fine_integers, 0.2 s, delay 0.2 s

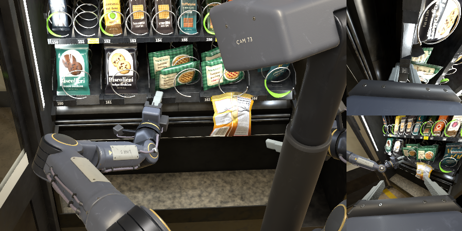R 425 -164 153, 67 61 -41, 66 -75 -3, 110. L 729 122 -12, 97 -26 0, 0 0 100, 24. Camera -437 202 1065, 71 -8 -70, -7 -100 3
42466,-16365,15254,-22016,-8037,-13998,11000,72874,12207,-1196,13220,10169,10160,2390

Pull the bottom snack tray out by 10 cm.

42433,-16368,15263,-22014,-8040,-14015,11000,70241,12247,-1004,13195,10060,10157,21
